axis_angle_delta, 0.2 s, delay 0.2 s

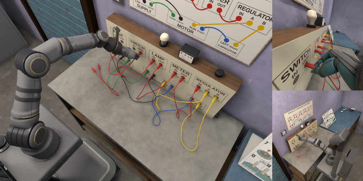R 651 -45 995, 61 -3 -79, -5 -100 0, 0, tips 10 34 103, 13 48 106, 5 38 53. Base. Camera 145 -451 1739, 39 32 -86, 62 -78 0

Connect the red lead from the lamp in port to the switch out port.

position: -0.3 -0.2 0.1; rotation: 0.12 -0.54 0.83 1.1; gripper: 0.9; thumb: 0.2 -1.4 0.1; index: -0.1 1.1 0.0; middle: 0.0 -0.2 0.6
base: 0.0 0.0 0.0
